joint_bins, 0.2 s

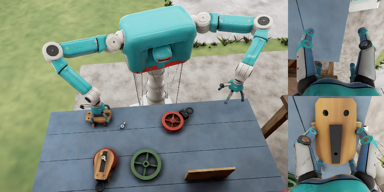R joints 50 102 -82 128 80 -55 -80, 280 -451 863, -1 0 -100, -52 85 1, 112, tips 0 -63 124, 62 0 124, 0 62 124, -63 0 124. L joints 77 77 -85 113 -88 72 -92, 416 339 928, -1 -1 -100, -79 -61 1, 126, tips 0 72 123, 72 0 123, 0 -72 123, -72 0 123. Torso joints 462. Base. Camera 975 -325 1944, -57 13 -81, 28 96 -4

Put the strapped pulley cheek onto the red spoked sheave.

145 123 133 128 140 111 159 196 128 128 127 128 128 128 128 128 128 128 128 128 128 127 128 127 128 128 128 255 128 128 128 128 128 128 128 128 128 128 128 128 129 128 128 128
